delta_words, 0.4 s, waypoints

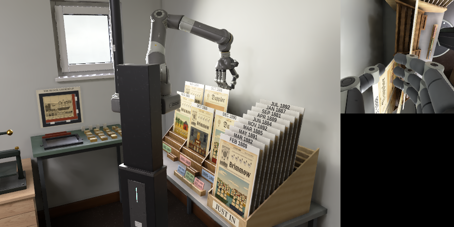R 328 256 1737, 9 99 6, -89 11 -45, 18, tips 0 -39 176, 30 2 172, 0 2 172, -30 2 172. Base. Camera 820, -1 23 97, 100 3 0

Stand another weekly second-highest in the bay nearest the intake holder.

R right 69 up 5 near 124 tipaway 0 open 1t500500500i500500500m500500500r500500500
